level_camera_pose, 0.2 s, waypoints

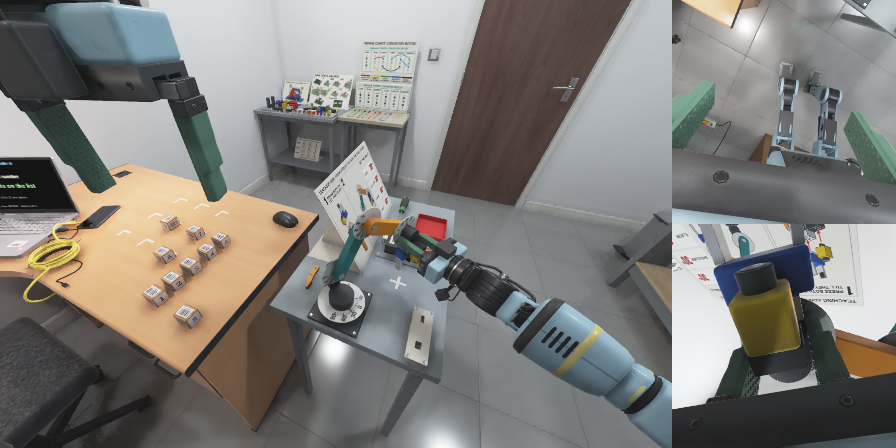R 188 405 452, -60 1 80, -80 6 -60, 36. L -171 107 198, 0 100 0, 99 0 -13, 110. Base. Camera 586, 0 62 78, 100 0 0
R547601363440501580420506440036 L457527300500600500599500487110 B500500500

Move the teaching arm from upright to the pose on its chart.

R547602362441501581419500441000
